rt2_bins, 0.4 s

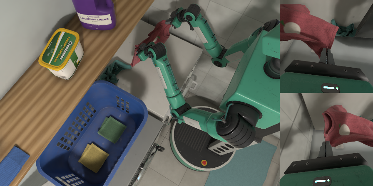R 609 -289 285, 64 -2 -76, -9 99 -11, 2. L 658 -19 286, 63 -19 -76, 23 97 -5, 3. Base. Camera 293 577 1403, 19 -31 -93, -87 -49 -2

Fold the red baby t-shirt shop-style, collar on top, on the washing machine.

0 146 127 143 126 125 130 255 126 132 143 113 127 145 255 128 128 128
